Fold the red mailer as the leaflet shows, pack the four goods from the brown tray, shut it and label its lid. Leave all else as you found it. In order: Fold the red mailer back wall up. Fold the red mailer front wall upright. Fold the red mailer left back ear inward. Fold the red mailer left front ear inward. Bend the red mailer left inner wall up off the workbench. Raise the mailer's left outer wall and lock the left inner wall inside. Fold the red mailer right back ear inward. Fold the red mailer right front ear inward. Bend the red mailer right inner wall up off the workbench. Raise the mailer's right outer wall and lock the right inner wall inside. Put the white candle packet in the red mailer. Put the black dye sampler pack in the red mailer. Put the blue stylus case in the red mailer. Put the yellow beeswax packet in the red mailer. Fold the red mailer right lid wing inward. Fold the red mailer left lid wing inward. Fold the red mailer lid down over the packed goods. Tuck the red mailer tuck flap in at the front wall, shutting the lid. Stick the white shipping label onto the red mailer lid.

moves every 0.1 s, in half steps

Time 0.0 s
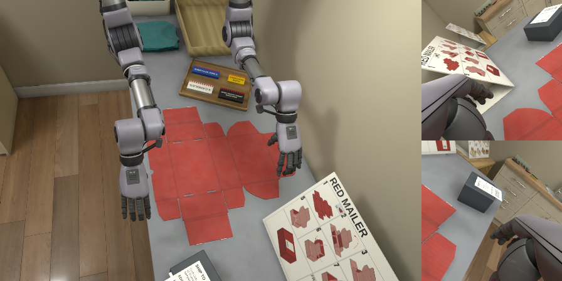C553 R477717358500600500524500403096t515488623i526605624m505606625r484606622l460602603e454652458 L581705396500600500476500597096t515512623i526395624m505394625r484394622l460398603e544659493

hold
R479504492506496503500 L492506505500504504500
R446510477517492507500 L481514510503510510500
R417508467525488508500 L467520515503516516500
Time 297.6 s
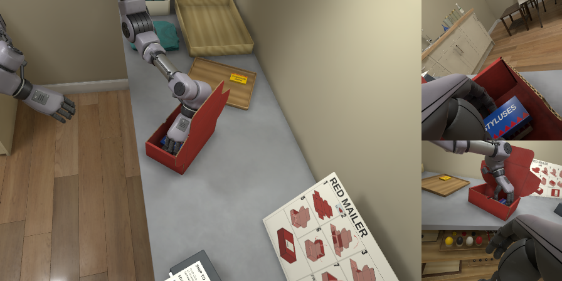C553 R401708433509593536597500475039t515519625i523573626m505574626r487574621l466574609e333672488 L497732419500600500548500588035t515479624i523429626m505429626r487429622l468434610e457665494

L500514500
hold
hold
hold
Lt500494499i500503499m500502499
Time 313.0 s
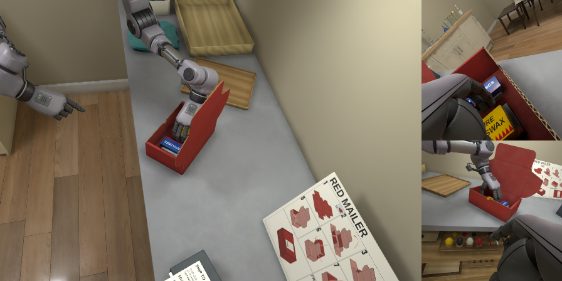C553 R403708431508593537597500478070t515488623i526602626m505544574r489540566l473537560e334672485 L504733438502600498549500587067t515494624i524413625m505413625r486412622l463412609e458671510

L477500488500506500500 B509497517
L477500486500508500500 B510496519
L475500484500508500500 B510496521
L473500486500508500500 B510496522
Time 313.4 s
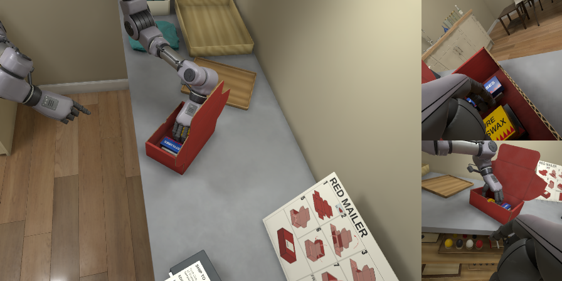C553 R409708428506593537599500483070t515488623i526602626m505544574r489540566l473537560e337672478 L504733437502600498548500588067t515494624i524413625m505413625r486412622l463412609e456671507

L471500488500510500500 B511496523
L473500484500510500500 B511497522
L471500485502508500500 B511497522
L473500488502508500500 B510496521
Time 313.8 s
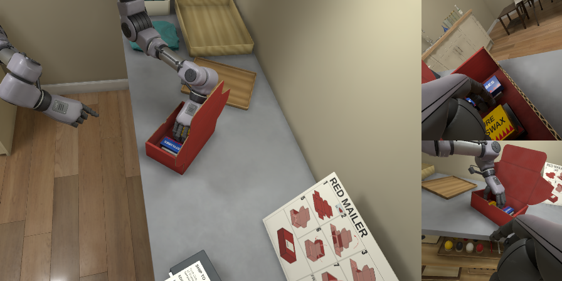C553 R416708425504593537600500490070t515488623i526602626m505544574r489540566l473537560e340672470 L505733438502600499548500587067t515494624i524413625m505413625r486412622l463412609e454671504

L473500486500508500500 B510496520
L477500488500508500500 B509497518
L481500490500506500500 B508497516
L483500491500504500500 B507497514
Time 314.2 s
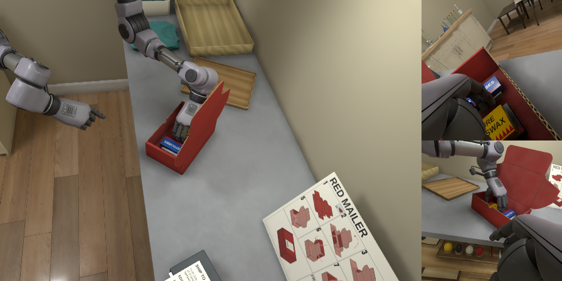C553 R422708423501593538600500496070t515488623i526602626m505544574r489540566l473537560e344672463 L504733438502600499548500588067t515494624i524413625m505413625r486412622l463412609e452671501

L485500493500504500500 B505498511
L490500495500504500500 B504499508
B502499505
L498500498
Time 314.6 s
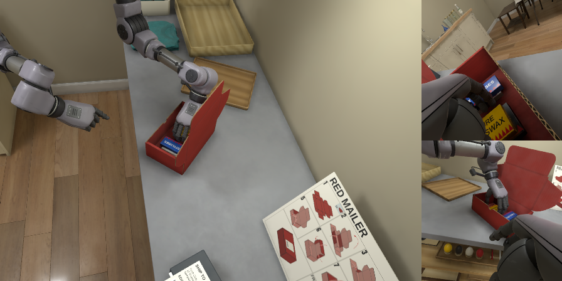C553 R425708422500593538600500498070t515488623i526602626m505544574r489540566l473537560e346672460 L505733438502600499548500588067t515494624i524413625m505413625r486412622l463412609e452671500

hold
hold
hold
R516494479513500509500 L500500500500500504500i500499500m500499500
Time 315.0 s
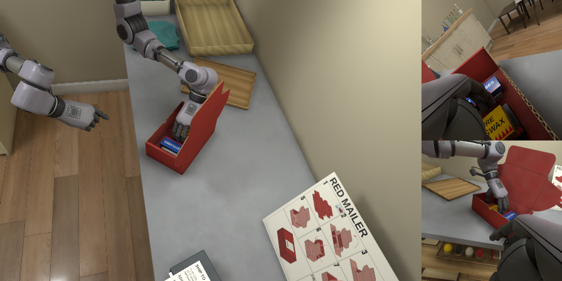C553 R425708422500593538600500498070t515488623i526602626m505544574r489540566l473537560e345672461 L504733438502600499548500588067t515494624i524413625m505413625r486412622l463412609e451671500

R534490455527500516500 L498500502503500510500
R547488440532500519500 L500498498503500510500
R547490440532502519500 L498500502503500510500
R551492441532506519500 L497504506503500510500
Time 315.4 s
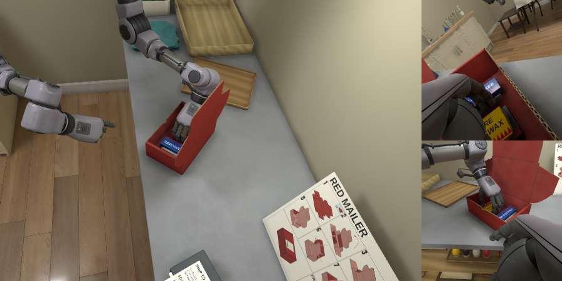C553 R433705412489581557599514499070t515488623i526602626m505544574r489540566l473537560e354676435 L503733438496600501548501588067t515494624i524412625m505412625r486412622l463412609e454670500

R557492437532510517500 L500504502503500508500
R562494432530512517500 L500504502503500506500
R564496432527514516500 L498504502503500506500
R564500434527518514500 L498504502
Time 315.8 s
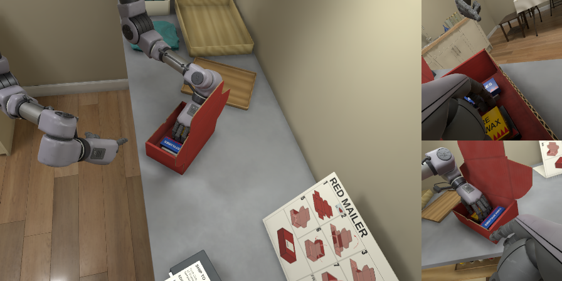C553 R444703400485566574597526497070t515488623i526602626m505544574r489540566l473537560e370674416 L503733439491600502548502588067t515494624i524412625m505412625r486412622l463412609e457669499

R564504434525522514500 L500504500
R566506434521526514500 L500506500
R569508436519526514500 L502508500
R573510439517524513500 L500510500
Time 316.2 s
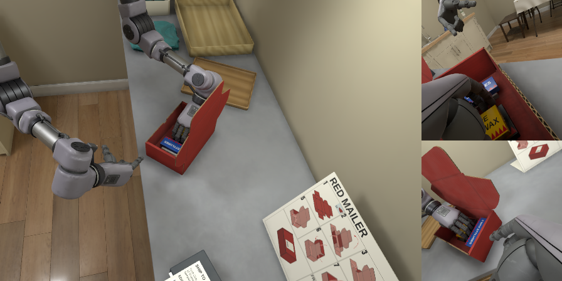C553 R461703384493547588591539486070t515488623i526602626m505544574r489540566l473537560e385667403 L503735439490599503548502588067t515494624i524412625m505412625r486412622l463412609e457669499

R581508443515524511500 L500512500
R581506459507516507500 L502512498
R580504477 L500514500
R576502493 L498516502
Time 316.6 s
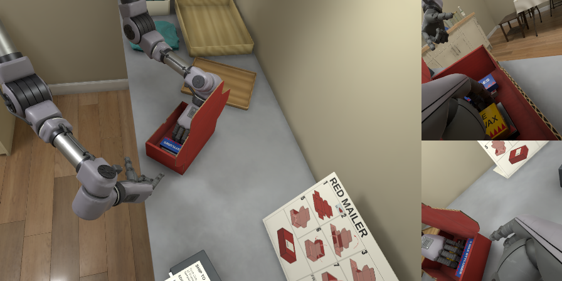C553 R479704375501540592587545479070t515488623i526602626m505544574r489540566l473537560e405653394 L503736438490599503548502588068t516495624i524412625m505412625r486412622l463412609e458669499

R565502504 L498522504
R546504526 L496522504500500502500
R528502544 Lt497499501
R508506541 Lt495498501
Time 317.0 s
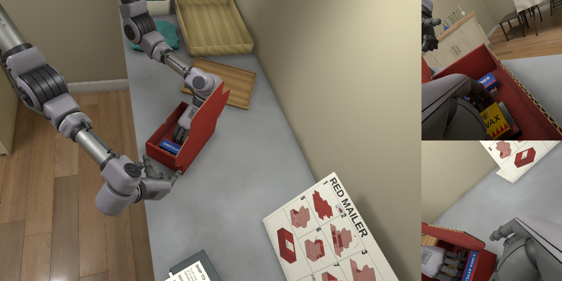C553 R490704380501541591587545479070t515488623i526602626m505544574r489540566l473537560e414647395 L504737438491600503548502588069t519496624i524412625m505412624r486412622l463412609e458669498

Lt494498501m500499502
R498500502 Lt494498500
R498500500 Lt493498500
Lt495498500i500501500m500500501
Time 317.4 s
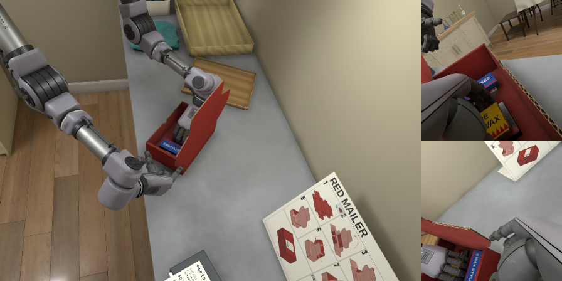C553 R490704382501541591587545478070t515488623i526602626m505544574r489540566l473537560e413650398 L504736438491600503547502588069t518496625i524412625m505412625r486412622l463412609e458669498

R487500511 Lt497493500i500504500m500502500
R474502524 Lt497489500i500506500m500503500
R465506533 Lt497490500i500504500m500502500
R461506536502498500500 Lt497493500i500500501m500502501
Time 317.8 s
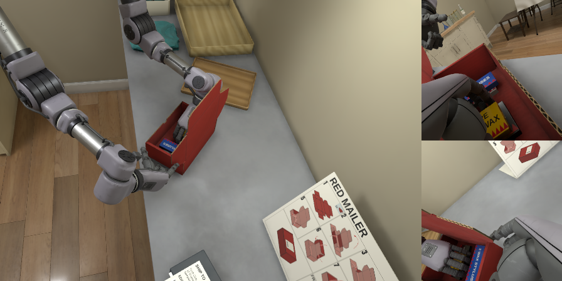C553 R486704386502541591587545478071t515488623i526604625m505544574r489540566l473537560e407658403 L504736438491600503548501588066t518495624i524417625m505411624r486412622l463412609e458669498

R465506537 Lt497494500i500498500
R471506541i500501500 Lt497495500i500497500m500502501
R480506546504500496500 Lt497496500m500501501
R488508549505502490500
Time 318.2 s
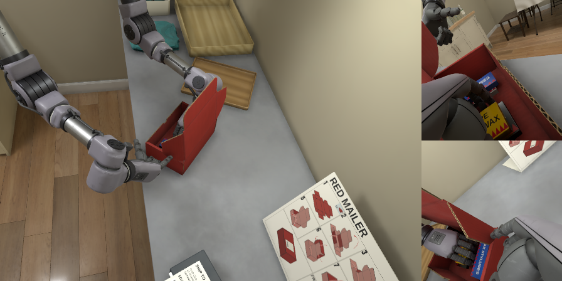C553 R481705393502541591587545478072t515488623i526606624m505544574r489540566l473537560e399665411 L504737438491600503548502588067t518495624i524415626m505412624r486412622l463412609e458669498

R498508550509504485500 Lt497497500i500499500
R506506550511508485500i500498501
R514504545509512487500i500497501 Li500499500
R520502542507516489500 Lm500500501
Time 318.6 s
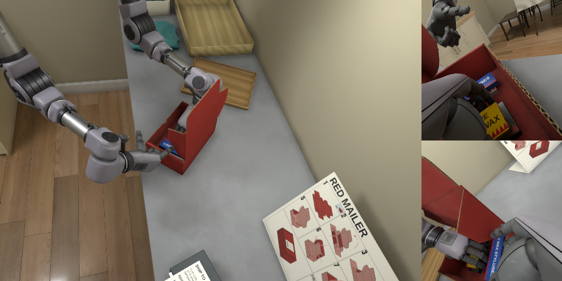C553 R482707404512535593590536475072t515488623i526607624m505544574r489540566l473537560e393670419 L504737438491600503548502588068t518496624i524413626m505412624r486412622l463412609e458669498

R525500536505516493500i500497501 Lt497497501
R527500528502514496500
R528500522500514496500
R528500520500512496500
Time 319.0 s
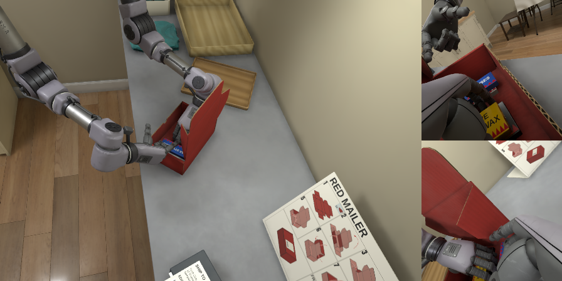C553 R488706410525532591588533465070t515488623i525601626m505544574r489540566l473537560e393672427 L504737438491600503548501588068t518496624i524413626m505412624r486412622l463412609e458669498

R519500514500508496500i500503499 Lt497496500
R511500509500504498500i500504498 Lt497494500i500501500m500501501
R496500500500498502500i501505498
R483500491500490502500i501506498 Lt497495500
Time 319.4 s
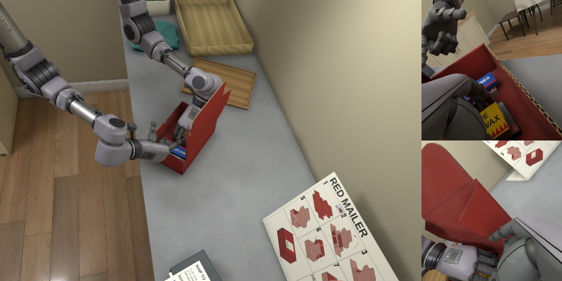C553 R491706412528532590587532462069t515488623i525601626m505544574r489540566l473537560e394672430 L504737438491600503548501588068t518495624i524413626m505412624r486412622l463412609e458669498

R475500484500486504500 Lt497496500m500501501
R474500482500486504500i501507497 Lt497497500i500499500
R474500476499486506500
R473500470497484506500
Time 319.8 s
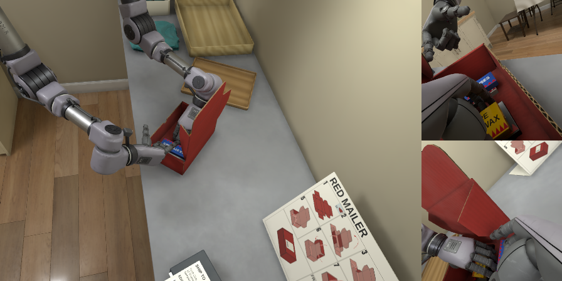C553 R486706408519533593589534470071t515488623i526605625m505544574r489540566l473537560e393671423 L504737438491600503548502588068t518495624i524414626m505412624r486412622l463412609e458669498

R475500464495484507500 Lt497498501
R480498460497488506500
R486498457498492504500i501505498
R490500455i500502499
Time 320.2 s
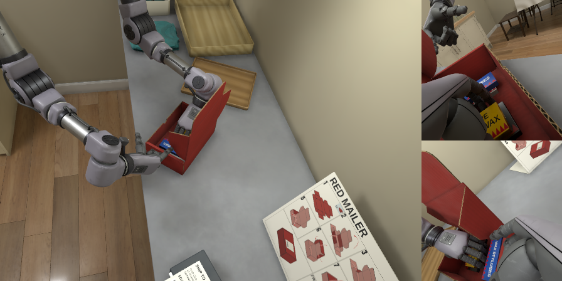C553 R481706400508536593590537478071t515488623i526604625m505544574r489540566l473537560e395668414 L504736438491600503548501588068t518496624i524413626m505412624r486412622l463412609e458669498

R484502449i500501500 Lt497495500i500501500
R473502446 Lt497492500i500502500m500501501
R477500464 Lm500502501
R489500485 Lt497494500m500501501
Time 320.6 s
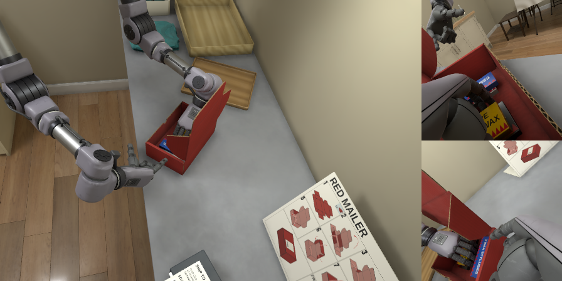C553 R477706389507536593590538479071t515488623i526605625m505544574r489540566l473537560e394665405 L504736438491600503548501588067t518495624i524414626m505412624r486412622l463412609e458669498

Lt497495500
Lt497496500i500499500
R498500502498500500500 Lt497497500
R490498503492494497500 L493506509i500498500m500501501
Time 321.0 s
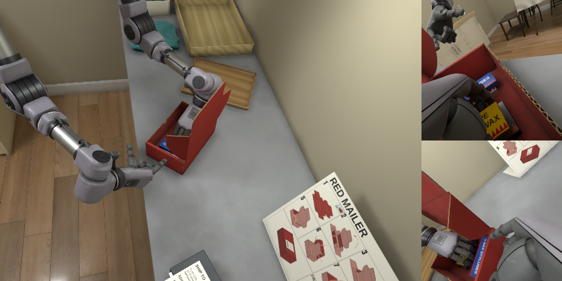C553 R476706389507536593590538479071t515488623i526605625m505544574r489540566l473537560e394665405 L504737438491600503548502588067t518495624i524415626m505412624r486412622l463412609e458669498

R482496504483488493500 L495484508t497497500
R478496504477486492500 L497460506
R482494506477484492500 L500442502t499502500i500499500
R482494506479484492500 L498432502500500502500m500499500
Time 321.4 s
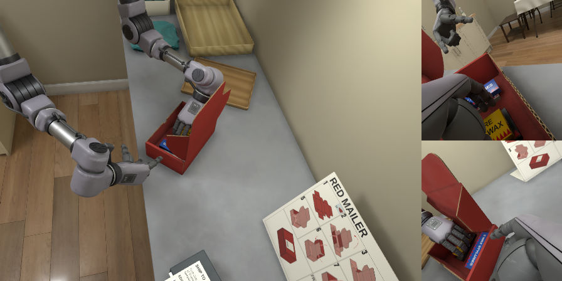C553 R472706389501548588593531482071t515488623i526605625m505544574r489540566l473537560e391667408 L503731439490599503548502588065t516493624i524413626m505412625r486412622l463412609e456670500

R480496504481486492500 L494426503503500506500
R478498504479484492500 L496426504503498508500
R478496506477482492500 L499440508505496512500
R478494506477484492500 L503454514507488513500
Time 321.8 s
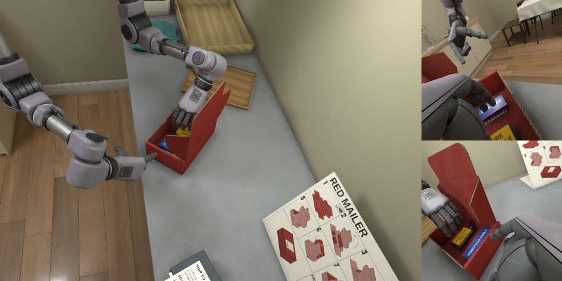C553 R468705390495562579597522489071t515488623i526605625m505544574r489540566l473537560e388669411 L502715440486599504547503588068t515495624i524412626m505412625r486412622l463412609e456670500

R480496506479484492500 L504466520509480515500
R482496506481486492500 L502478524512478517500
R484496505483488493500 L506488524512476517500
R490498503490492497500 L505496516507484511500
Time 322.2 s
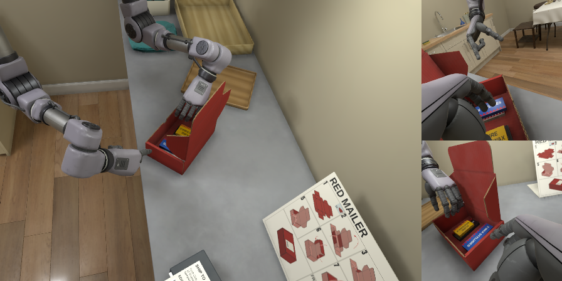C553 R463704391491575566599515497071t515488623i526605625m505544574r489540566l473537560e386671414 L503708445472596509531500595068t515495624i524412626m505412625r486412622l463412609e458671504

L501500506502494504500
hold
R500500500500500500500
R500500500
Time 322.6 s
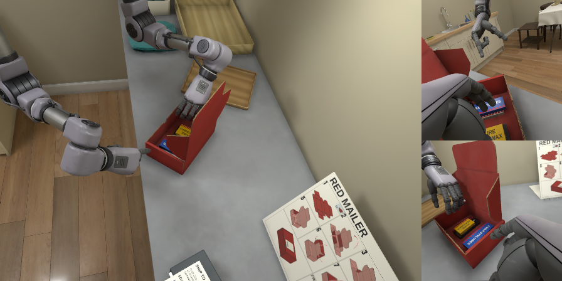C553 R463704391490576564599514499071t515488623i526605625m505544574r489540566l473537560e386671414 L503708446471595509529500596068t515495624i524412626m505412625r486412622l463412609e459671505

hold
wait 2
R502500498
hold
hold
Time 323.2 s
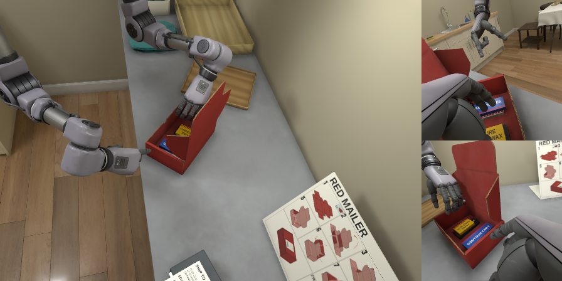C553 R463704390490576564599514499071t515488623i526605625m505544574r489540566l473537560e386671414 L503708446471595509529500596068t515495624i524412626m505412625r486412622l463412609e459671505

hold
B498502503
B490509515
B478519532
L501502510 B470527545
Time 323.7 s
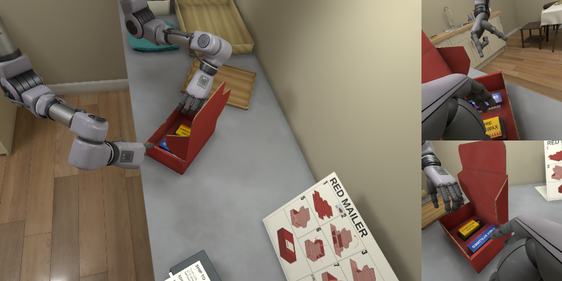C553 R465704395488576564599514502071t515488623i526605625m505544574r489540566l473537560e388671420 L503708452470595508526500597068t515495624i524412626m505412625r486412622l463412609e457671514

B467529549
B472525541
B484515524
hold
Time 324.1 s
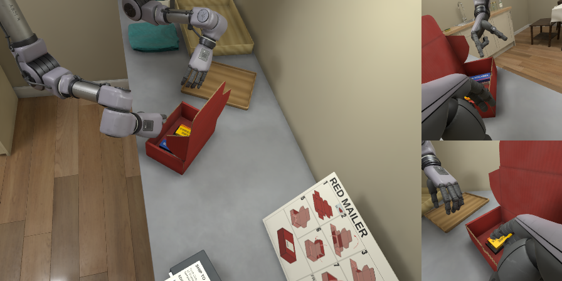C553 R473704426479576562598514515071t515488623i526605625m505544574r489540566l473537560e394671435 L503708487469595504512500599068t515495624i524412626m505412625r486412622l463412609e450671537

hold
hold
hold
hold
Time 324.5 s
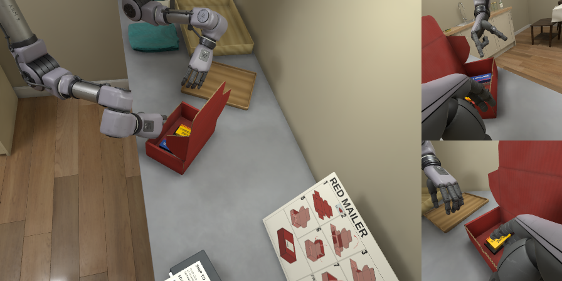C553 R473704424480576562598514515071t515488623i526605625m505544574r489540566l473537560e394671435 L504708485470595504513500599068t515495624i524412626m505412625r486412622l463412609e451671536

hold
hold
Lt500502500i500497500m500506499r500501499
Lt500507501i501492501m500522491r501516496l502507502
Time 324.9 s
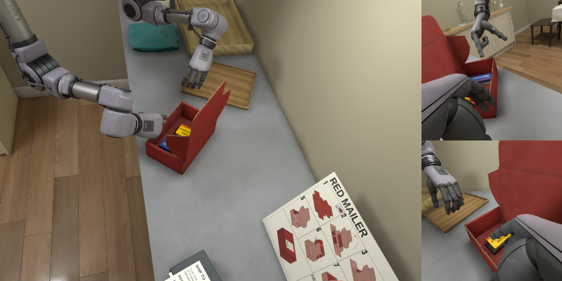C553 R473704424480576562598514515071t515488623i526605625m505544574r489540566l473537560e394671435 L504708485470595504513500599068t515496624i524411626m505415624r486413621l463412609e451671536

Lt500513500i501486500m500540469r503539479l507531498
Lt500514499i501487499m500535458r503544456l510550477
Lt501510498i501492498m500520462r502528452l507540455
Lt500505499m500506479r500509468l503517457
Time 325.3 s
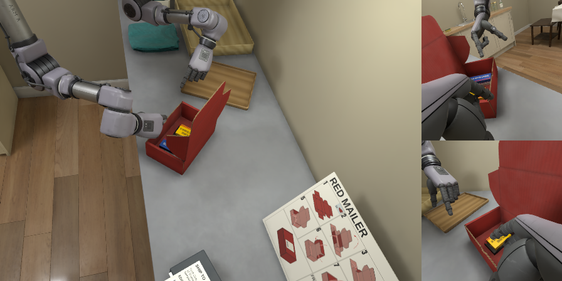C553 R473704424480576562598514515071t515488623i526605625m505544574r489540566l473537560e394671435 L504708485470595504513500599069t515510624i526397625m505455583r489459580l474462587e451671536

Lm500501492l500501475
Lm500500497r500500496
L500500500500498502500m500500499r500500498l500499496
R504500500498498498500 L506498501501488510500l500499497
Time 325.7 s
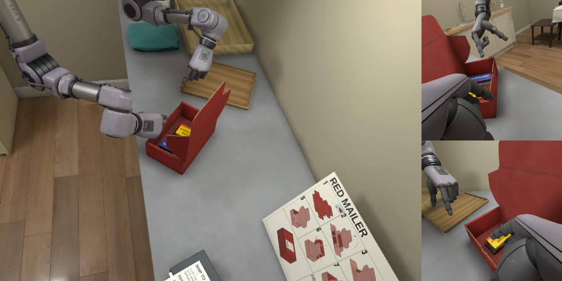C553 R473704424480576562598514515071t515488623i526605625m505544574r489540566l473537560e394671435 L504708485469595504512500599070t515512623i526398625m505456574r489460567l473463561e451671536

R508500501496498496500 L512498503502476518500
R510500501495496494500 L516498505504472522500
R510500501495496494500 L516498505504470524500
R510500499495496494500 L516498503502470524500
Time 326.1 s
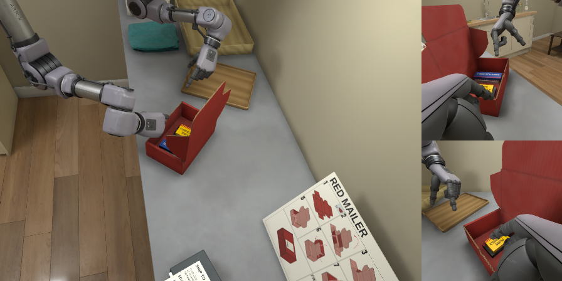C553 R475704424481578559598511517071t515488623i526605625m505544574r489540566l473537560e395671436 L506707486454589499493498600070t515512623i526398625m505456574r489460566l473462559e455670540

R510500501495496494500 L516498505502470522500
R510502499493496495500 L516498505502470522500
R512502499493498495500 L516498505502472522500
R512502501493498495500 L518500502504472524500
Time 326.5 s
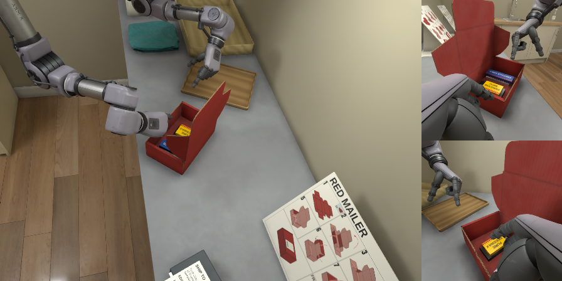C553 R478705423483582555598508519071t515488623i526605625m505544574r489540566l473537560e397670437 L509706486441580489472493596070t515512623i526398625m505456574r489460566l473462559e458669545

R512504501492496495500 L520500502504470524500
R512506499492496495500 L520498502502470522500
R514506499492496495500 L520500502502470522500
R514506499489496493500 L520500500504472522500
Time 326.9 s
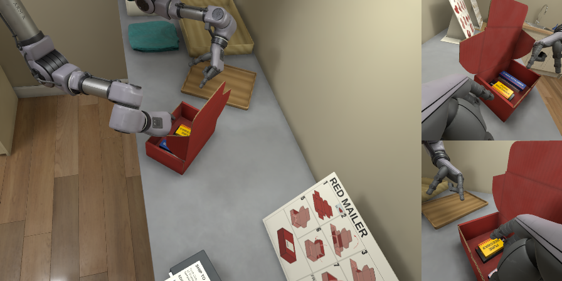C553 R481706423485586549597505522071t515488623i526605625m505544574r489540566l473537560e399670438 L514706486431567475451482585070t515512623i526398625m505456574r489460566l473462559e461668548

R516506497487496493500 L524500500504472522500
R518510496485496493500 L528500500502470524500
R520512496483496493500 L530500497502470522500
R524516496481496492500 L538500495504470522500
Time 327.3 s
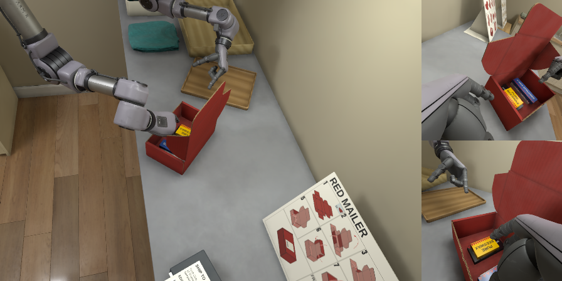C553 R485708422488591540597503524071t515488623i526605625m505544574r489540566l473537560e402670441 L519705485427557462439472574070t515512623i526398625m505456574r489460566l473462559e464667550

R528522494477496490500 L545500490504472522500
R532532493471498488500 L555500483502476518500
R534540493467498489500 L560500477501482512500
R532550493469498491500 L561502461501490506500
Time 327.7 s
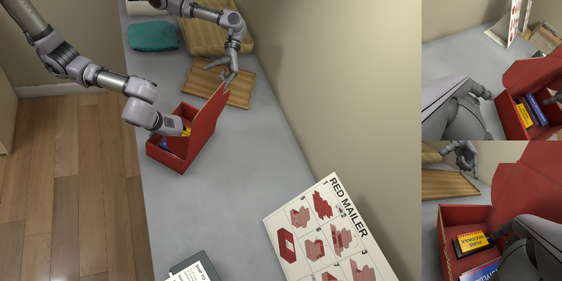C553 R492716420495598517596500527071t515488623i526605625m505544574r489540566l473537560e406669447 L532705480428547449431461562070t515512623i526398625m505456574r489460566l473462559e472661546

R525558492473500492500 L554502447
R515566493481502494500 L537500441
R508568497490500497500 L519502444
R500560498 L492504453502500500500
